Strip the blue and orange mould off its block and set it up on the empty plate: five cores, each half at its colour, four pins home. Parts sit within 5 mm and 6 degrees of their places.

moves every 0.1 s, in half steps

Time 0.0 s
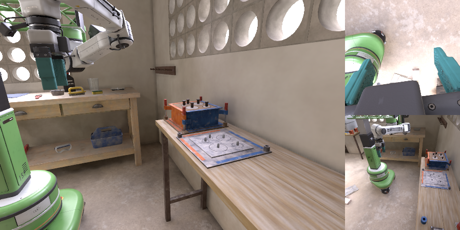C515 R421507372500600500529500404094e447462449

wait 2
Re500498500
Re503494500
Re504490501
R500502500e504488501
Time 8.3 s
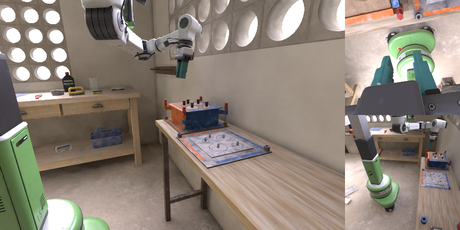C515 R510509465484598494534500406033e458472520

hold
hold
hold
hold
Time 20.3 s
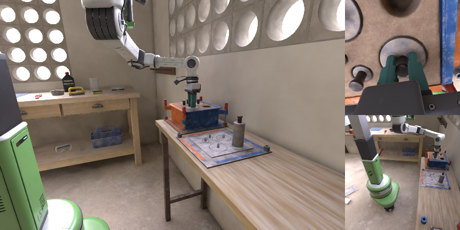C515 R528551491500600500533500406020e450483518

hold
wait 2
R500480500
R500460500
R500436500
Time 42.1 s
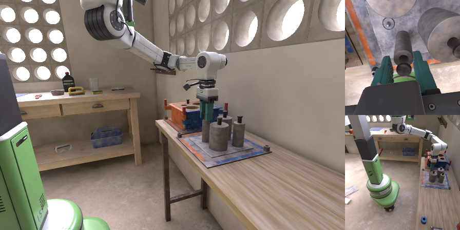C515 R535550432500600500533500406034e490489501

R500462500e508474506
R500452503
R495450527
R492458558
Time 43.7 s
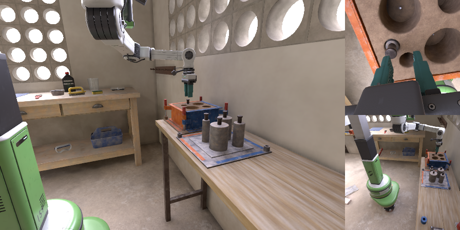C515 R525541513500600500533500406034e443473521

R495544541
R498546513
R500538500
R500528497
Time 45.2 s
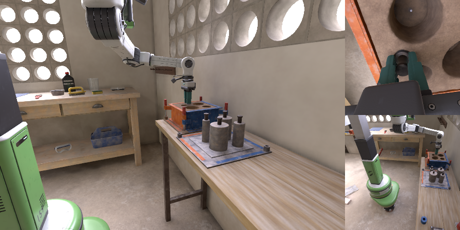C515 R524551517500600500533500406020e443479520

hold
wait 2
R500482500
R500462500
R500438500e496460510
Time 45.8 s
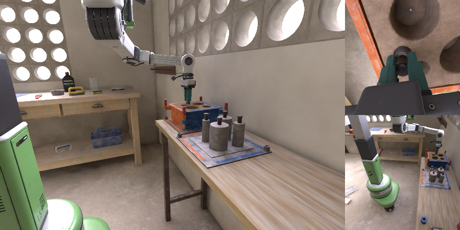C515 R524546516500600500533500406020e442478520

R500422500
R500416500
R500416500
R500416500e497480503
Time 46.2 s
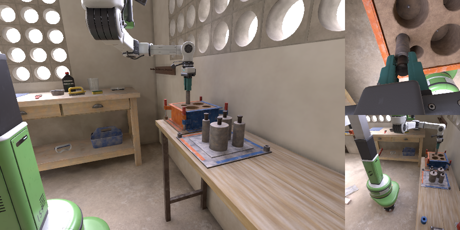C515 R524529517500600500533500406020e442468522

R501418496e503498500
R505430476e513504499
R511442451e520496500
R519464418
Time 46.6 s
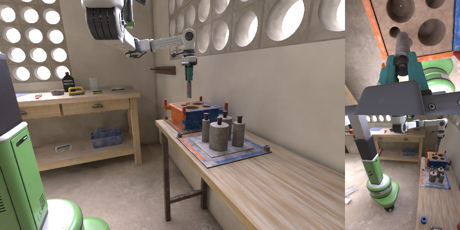C515 R525516512500600500533500406020e444468522

R526486394e550498497
R529504380e557494495
R528512379e564500491
R528516379e572508486
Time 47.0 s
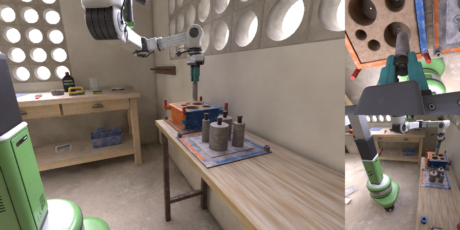C515 R532516485500600500533500406020e456467521

R529518377
R528522379
R528528382
R526538386e584526461
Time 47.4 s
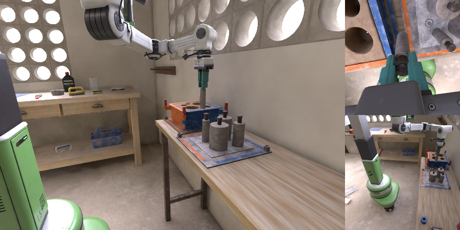C515 R538522460500600500533500406020e474472515

R525548390e580528456
R522562407e566536456
R517570428e546544461
R509560458e523536475
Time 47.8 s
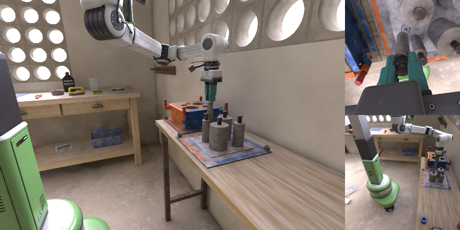C515 R542535442500600500533500406020e489479506

R503542483
R500522497
hold
R500498500
hold
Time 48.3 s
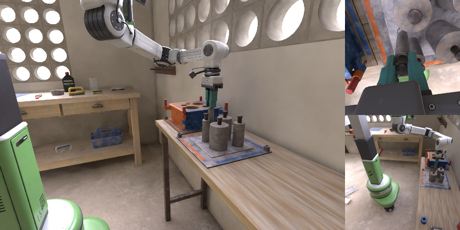C515 R542540440500600500533500406020e489483504

hold
R500510500
R500522500
R500530500
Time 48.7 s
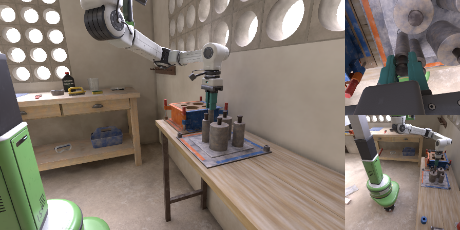C515 R542543441500600500533500406020e489484504

R500532500
R500532500
R499528501
R499522501
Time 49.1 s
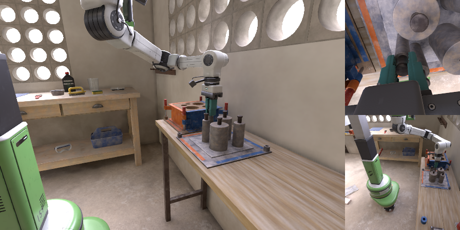C515 R542549441500600500533500406020e488488503

R500516500
R500508500
R500502500
hold
hold
R500502500500500500514
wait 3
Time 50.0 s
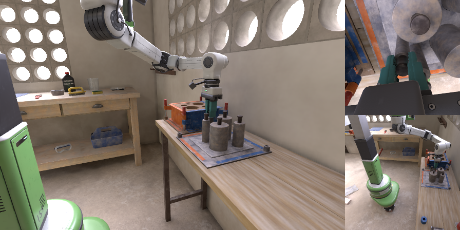C515 R542551441500600500533500406020e488489503

hold
hold
hold
hold
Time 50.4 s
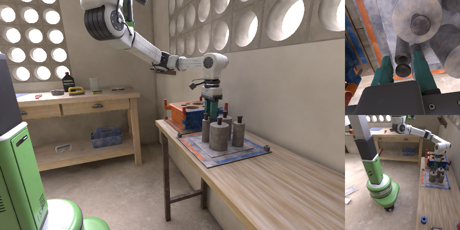C515 R542551441500600500533500406034e488489503

hold
hold
R500490500500500500497e503490503
R500480500e504484504
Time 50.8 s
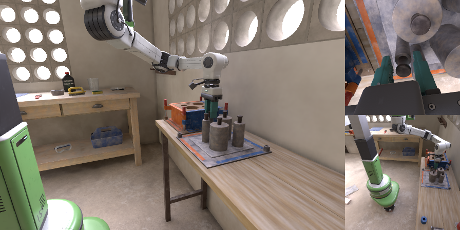C515 R542551441500600500533500406034e488488503

R499464499e506478506
R496452501499502499500
R486450514494514497500
R470460529490530496500
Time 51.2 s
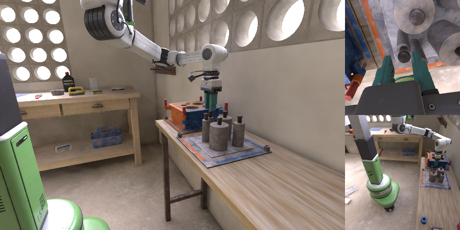C515 R541542442501600498530498404031e487484505

R460474539482556490500
R454486542475576483500
R451494542474584475500e369514543
R453498540475584471500e368518530
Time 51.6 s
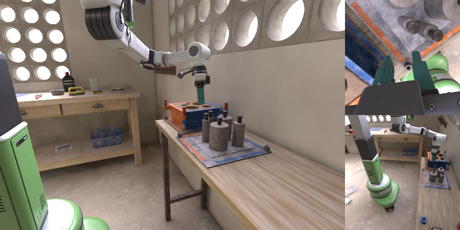C515 R532538450508598481480482404031e464485515

R454500542479580467500e371522516
R455500540481578463500e375528503
R455500540482574461500
R457502539484572457500
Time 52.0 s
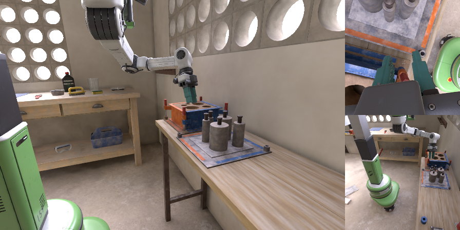C515 R523538458515591462433481428031e438490516

R460510539487562460500
R461524537491548467500
R470536529495530477500
R484538512497514489500
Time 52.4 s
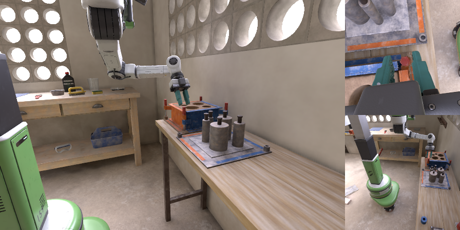C515 R514543466520582447407499463031e421498510

R494534503
R500528500e500506497
R500518500
R500508500
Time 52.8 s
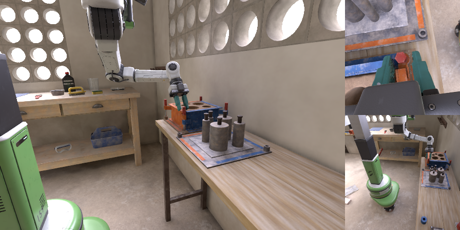C515 R514548467520582446406500465031e420501509

hold
hold
R500500500500500500469
hold
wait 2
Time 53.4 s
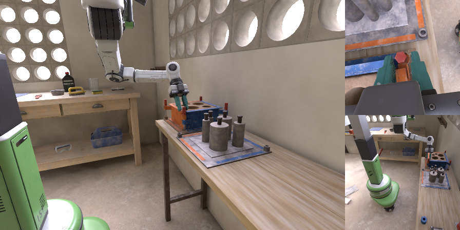C515 R514549467520582446406500465023e420501509

hold
hold
hold
hold
R500484500
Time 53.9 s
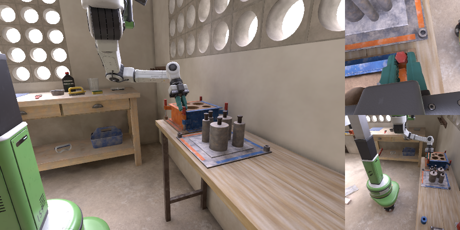C515 R514549467520582446406500465017e420501509

R500466500
R500446500
R500434497
R500426500
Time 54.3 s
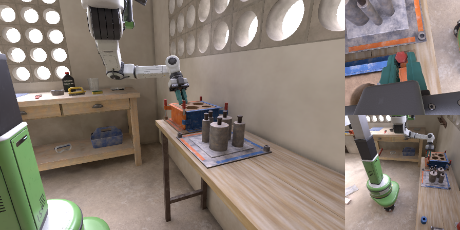C515 R514541467520582446406500465017e421497511

R500426500e505460520
R500426500e508458520
R501424496e510458519
R507412487501502499500e521456522
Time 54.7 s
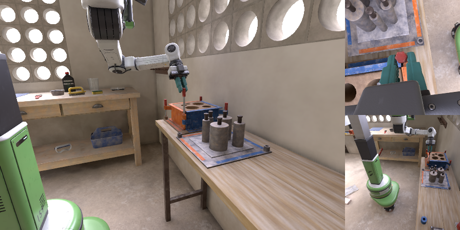C515 R514523467520582446406500465017e422488515

R517404475503504494500e536450523
R539418446507508487500e562454524
R559440420512512480500e593458519
R571472404517516475500
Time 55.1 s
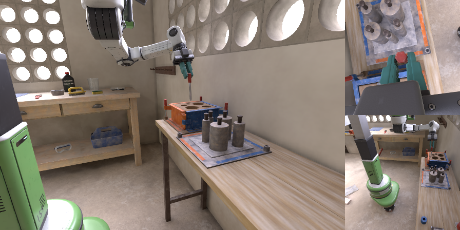C515 R522507456524583450405510471017e435478520

R575496400523520469500
R577514398528524465500e629480490
R577522398532526464500e638474479
R574528398535528467500e646472465
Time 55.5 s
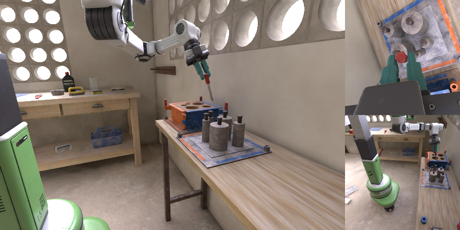C515 R536508438534585460406532488017e463473518

R573532397536528468500e651470449
R567532394537526470500
R560530392540526470500
R552532389542526471500
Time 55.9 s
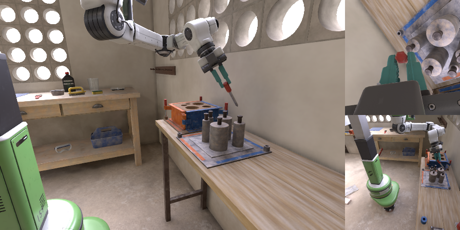C515 R550514416547585474416551517017e495467504

R543532386542526474500
R533530385543526475500
R523530383546526478500
R516534381547524480500e594478326
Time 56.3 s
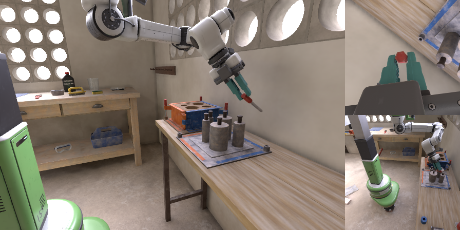C515 R559521388559580491434554552017e521462475

R512538383547522482500e573484316
R509544386548522484500
R508552390548522487500
R508564395550522488500
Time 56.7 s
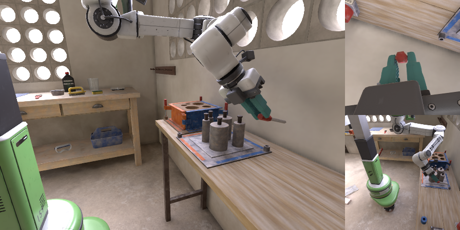C515 R561531364568573508451538578017e533462437

R506576405550520491500
R504590418545518492500
R504602432541514494500
R504612449533510496500e455568387
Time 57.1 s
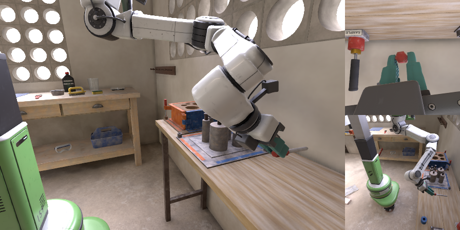C515 R563546347573565520462514591017e528472405

R502616465524508499500
R502602482513506499500
R501584496506502500500
R501560501503500500500
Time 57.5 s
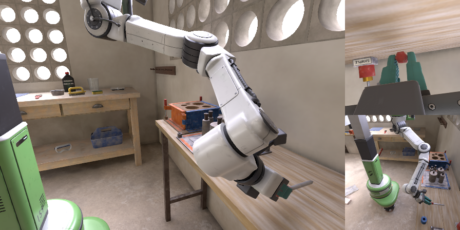C515 R563570340575560527466500594017e520486392

R500542503
R499522501
hold
hold
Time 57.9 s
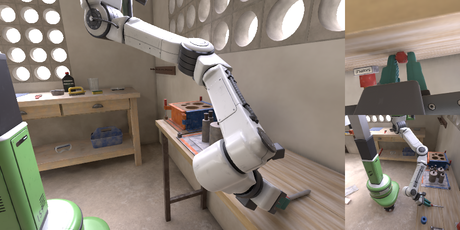C515 R563576340575560527466500594017e517489390

R501502501500500500514
hold
hold
hold
R499498501
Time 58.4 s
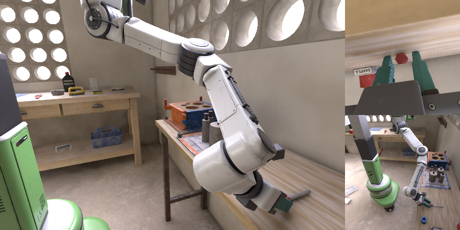C515 R563576340576560527466500594031e517490390

hold
hold
hold
R500480500
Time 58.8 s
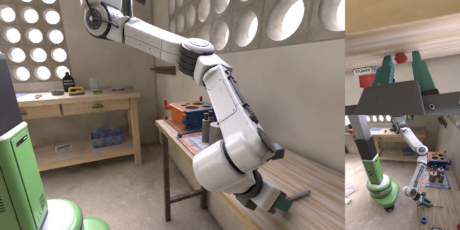C515 R563576341575560527466500594031e517490390

R500456503
R501424516494498500500e538442536
R502402537487492498500
R507400568476484495500
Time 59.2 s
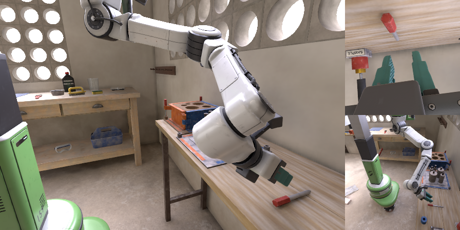C515 R563559346575561526463506593031e524479398

R507414593463476494500
R509430613449466493500
R509442622439460492500e521474663
R509454627434454492500e502486670
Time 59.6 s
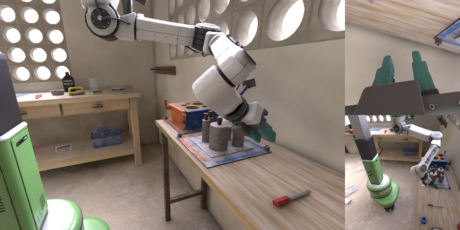C515 R565545370573566520444541572031e532471428

R509462627434452492500
R507470629435450496500
R509474630436450497500
R509476630436450497500
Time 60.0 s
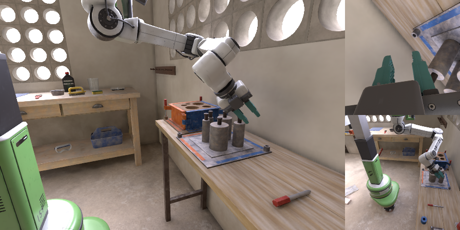C515 R567539397569571512428566521031e524473465

R507480632436448497500e402530658
R509480633436448500500e387530642
R510480632439448503500
R509480630439446506500
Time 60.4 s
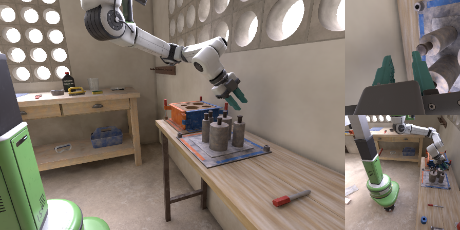C515 R569535424565576504431562462031e501480496

R507480632439444506500
R509480633442444506500e379538561
R509482633443444507500e393530545
R510488632446446510500
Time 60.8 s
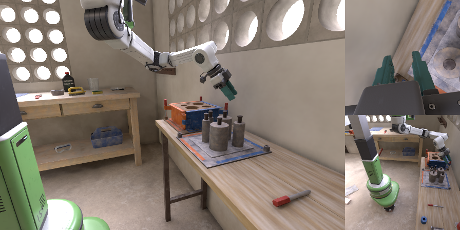C515 R570531449561579498450536421031e476488509

R507496632449448510500
R509510630457456511500
R508530623469466508500e448526503
R505554592480478505500e466528494
